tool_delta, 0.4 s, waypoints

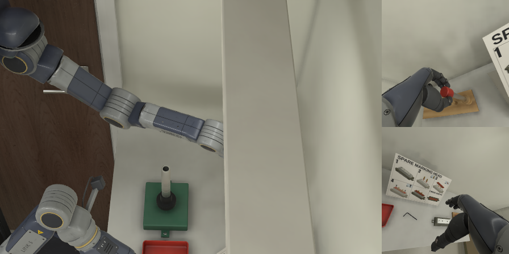R -120 1262 580, 0 100 0, 91 0 -42, 96, tips 15 -12 123, 21 106 124, 4 106 125, -13 107 122, -28 104 102. L 199 1457 943, 0 100 0, -98 0 -21, 21, tips 15 -29 125, 24 -64 125, 6 -65 125, -10 -40 65, -22 -39 58. Base. Camera 1664, 2 79 61, 100 -2 0

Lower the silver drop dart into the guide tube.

R500500500500500500500 L500500495500500500484t502480493i499509497m500510496r500500495l501499496 B500500500
